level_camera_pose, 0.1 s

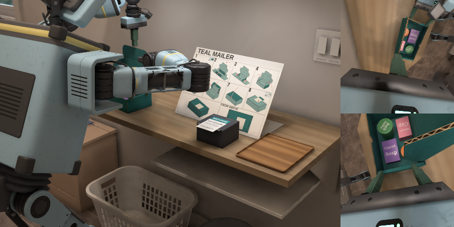R -148 663 1811, -35 85 39, 75 0 66, 76. L -167 469 1952, 0 100 0, -74 -1 -67, 0. Base. Camera 738, -1 38 92, 100 2 0
R463666703465585539575500566076 L458617738500600500426499433000 B500500500

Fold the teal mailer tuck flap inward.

R463670703466586537575501566077 L459619738500600499426499433000
